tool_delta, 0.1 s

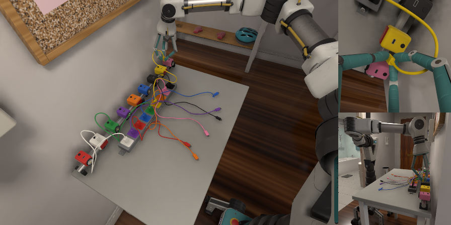R -56 557 790, -18 98 10, -85 -20 48, 3, tips 0 -16 198, 5 1 200, -2 -1 200. Base. Camera 681, -3 79 62, 100 4 0

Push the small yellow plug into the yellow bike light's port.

R498502503499500500531t500521492i469484482m532483481 B500500500
